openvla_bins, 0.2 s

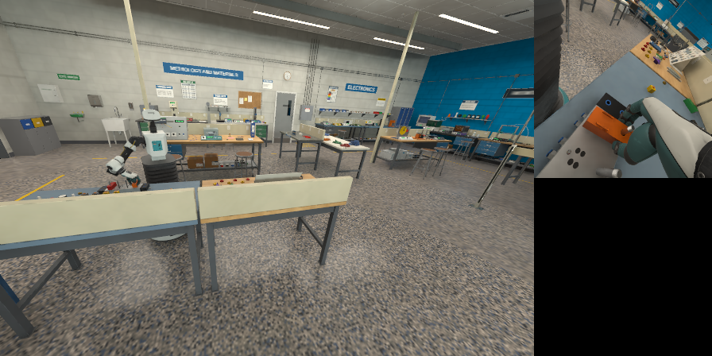R -1181 52 1589, -8 89 44, 93 -9 35, 26, tips 15 26 124, 24 67 125, 6 67 125, -10 42 56, -22 42 51. Base. Camera 819, 6 -92 -40

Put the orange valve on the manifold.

128 129 128 128 137 132 29 128 128 128 128 128 128 128 128 128 128 128 128 128 128 128 128 128 128
